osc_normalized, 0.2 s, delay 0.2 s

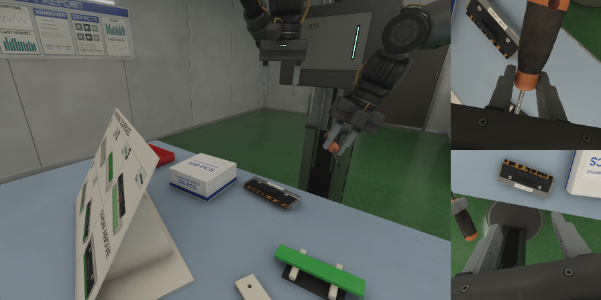R 454 -27 320, 0 0 -100, 37 -93 0, 62. L 412 121 181, 13 -34 -93, -33 87 -36, 26. Base. Camera 1035 232 392, -75 -56 -36, -60 80 0

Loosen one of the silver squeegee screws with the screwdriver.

[0.000, 0.000, 0.000, 0.000, 0.000, 0.000, -0.13, 0.016, -0.100, 0.013, -0.282, 0.096, 0.245, 1.00, 0.000, 0.000, 0.000]
